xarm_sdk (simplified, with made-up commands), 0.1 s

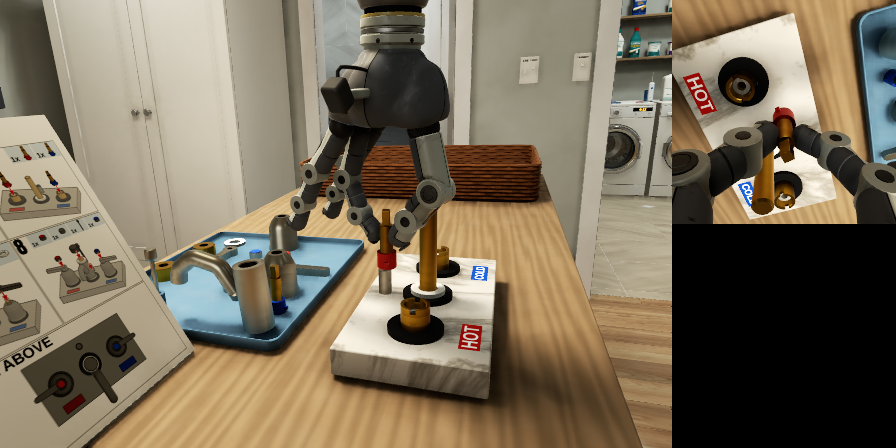R 489 88 975, 5 -1 -100, 97 -22 5, 8, tips 0 -16 175, 30 101 174, 0 16 177, -30 99 175. Base. Camera 327 537 1117, 43 -86 -28, -90 -43 -5
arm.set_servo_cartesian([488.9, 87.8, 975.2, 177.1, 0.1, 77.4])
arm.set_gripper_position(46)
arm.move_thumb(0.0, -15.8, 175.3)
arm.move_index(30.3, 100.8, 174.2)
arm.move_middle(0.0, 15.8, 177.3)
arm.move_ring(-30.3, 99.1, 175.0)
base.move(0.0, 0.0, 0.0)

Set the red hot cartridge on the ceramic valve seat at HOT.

arm.set_servo_cartesian([459.6, 107.8, 968.2, 177.4, -0.2, 70.2])
arm.set_gripper_position(0)
arm.move_thumb(0.0, -6.1, 171.3)
arm.move_index(30.3, 101.6, 173.7)
arm.move_middle(0.0, -1.0, 170.3)
arm.move_ring(-30.3, 98.9, 175.1)
base.move(0.1, 0.0, 0.0)
